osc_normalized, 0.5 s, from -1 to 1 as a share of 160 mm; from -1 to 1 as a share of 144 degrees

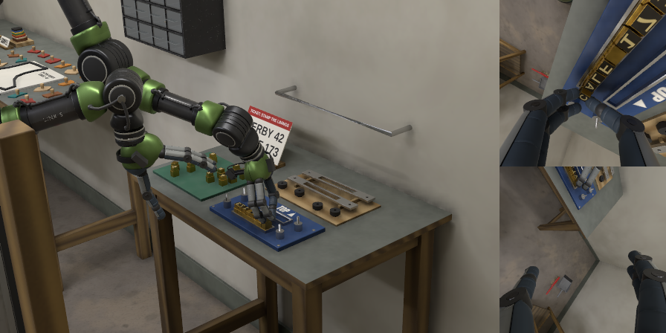R 361 -231 229, 67 -2 -74, 74 -2 67, 126, tips 0 -75 146, 12 74 147, -12 74 147. L 558 -34 45, 14 -35 -93, 58 79 -21, 6, tips 0 13 145, 12 -13 146, -12 -8 145. Base. Camera 348 -1615 888, 10 91 -41, 99 -13 -4

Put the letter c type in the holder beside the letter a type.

[0.000, 0.000, 0.000, 0.000, 0.000, 0.000, -1.00, 0.000, 0.000, 0.000, 0.000, 0.000, 0.000, 0.000, 0.000, 0.000, -0.001, 0.001, -0.024, 0.000, 0.000, 0.000, 1.00, 0.000, 0.000, 0.000, 0.000, 0.000, 0.000, 0.000, 0.000, 0.000, 0.000, 0.000, 0.000]
